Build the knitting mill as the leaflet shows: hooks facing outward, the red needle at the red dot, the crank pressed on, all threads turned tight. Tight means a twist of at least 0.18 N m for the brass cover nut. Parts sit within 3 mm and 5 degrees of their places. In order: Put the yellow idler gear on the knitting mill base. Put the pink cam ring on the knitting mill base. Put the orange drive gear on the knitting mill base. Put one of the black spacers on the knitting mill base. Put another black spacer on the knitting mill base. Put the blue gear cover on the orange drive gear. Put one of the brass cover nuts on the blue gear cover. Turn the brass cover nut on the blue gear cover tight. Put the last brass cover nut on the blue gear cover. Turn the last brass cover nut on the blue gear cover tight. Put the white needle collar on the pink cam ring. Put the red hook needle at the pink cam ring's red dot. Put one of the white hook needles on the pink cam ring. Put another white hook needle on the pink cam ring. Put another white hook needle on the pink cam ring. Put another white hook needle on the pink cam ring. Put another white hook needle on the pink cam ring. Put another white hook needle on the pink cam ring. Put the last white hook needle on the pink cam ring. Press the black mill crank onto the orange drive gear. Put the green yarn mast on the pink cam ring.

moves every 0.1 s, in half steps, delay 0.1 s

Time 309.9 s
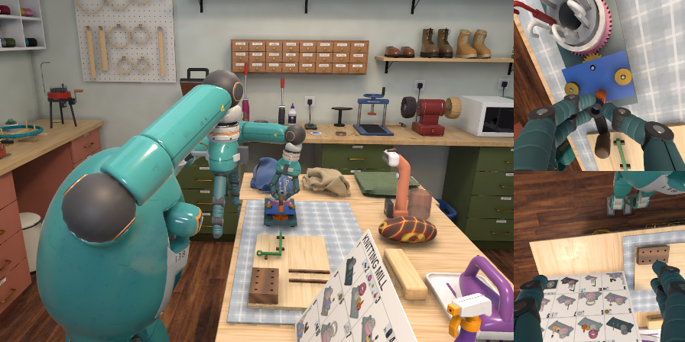C518 R487579432500600501509499600126t500425646i512574647m488574647e449554376 L526637599484599504592516464008t500511642i512488645m488484646e470584633

L499512499497498497500
L499510499
L499510499
L500510500
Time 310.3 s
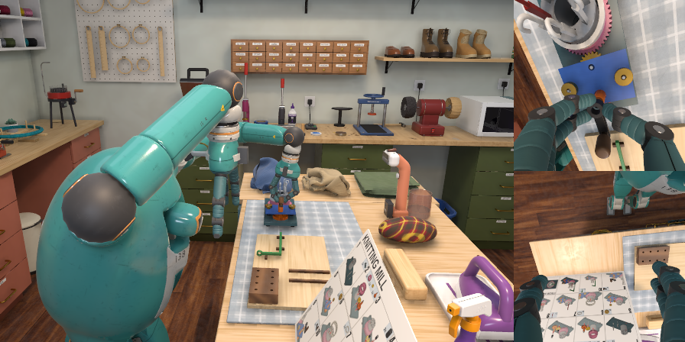C518 R487579432500600501509499600126t500425646i512574647m488574647e449554376 L526639599486599503592514465008t500511642i512488645m488484646e469584634

L500510500
L500508500
L500508500
hold
